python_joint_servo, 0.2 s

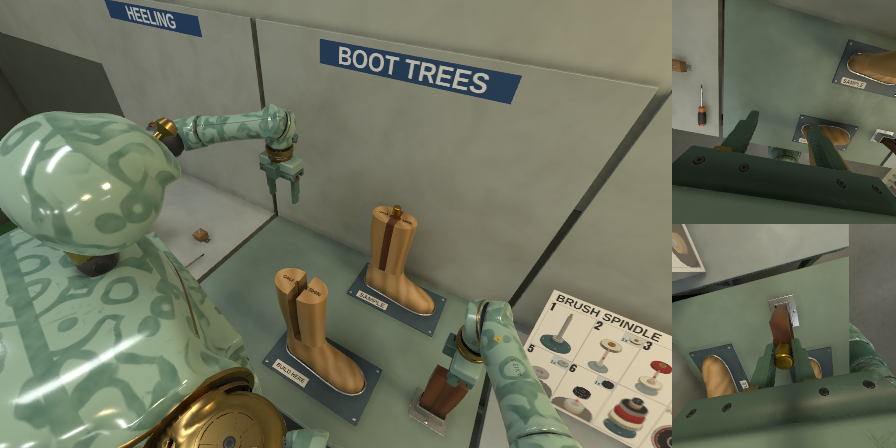R joints 85 61 -97 99 -124 92 -93, 448 -351 231, 0 -1 -100, -97 -25 0, 22. L joints 91 47 -78 100 135 -126 -69, 465 242 378, 0 0 -100, 24 -97 0, 68. Torso joints 453. Base. Camera 49 -352 917, 54 51 -67, 70 -71 3
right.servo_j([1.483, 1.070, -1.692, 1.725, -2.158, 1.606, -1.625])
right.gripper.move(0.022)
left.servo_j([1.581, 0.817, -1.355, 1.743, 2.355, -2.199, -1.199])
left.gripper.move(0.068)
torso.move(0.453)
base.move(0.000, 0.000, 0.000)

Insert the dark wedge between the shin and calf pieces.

right.servo_j([1.497, 1.075, -1.692, 1.732, -2.155, 1.622, -1.633])
right.gripper.move(0.000)
